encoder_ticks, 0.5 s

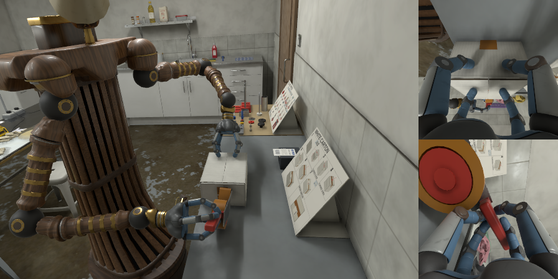R joints 100 36 -126 116 -49 -13 130, 694 -177 882, 93 36 0, 28 -74 61, 21, tips 0 -14 175, 31 -2 177, 22 26 174, -7 3 171. L joints 84 86 -111 129 88 -47 -73, 517 273 882, 19 -49 -85, 44 82 -37, 90, tips 0 55 179, 55 0 179, 0 -55 179, -55 0 179. Torso joints 296. Base. Camera 1067 -781 1544, -47 77 -43, 87 49 -7
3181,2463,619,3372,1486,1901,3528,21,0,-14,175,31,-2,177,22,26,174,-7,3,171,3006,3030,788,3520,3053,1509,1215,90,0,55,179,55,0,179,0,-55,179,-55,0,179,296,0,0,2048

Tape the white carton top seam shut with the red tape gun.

3162,2482,621,3404,1523,1865,3528,6,0,6,160,-9,0,151,0,-10,152,17,0,151,2993,3034,782,3518,3039,1502,1230,89,0,55,179,55,0,178,5,-54,180,-55,0,180,296,0,0,2048
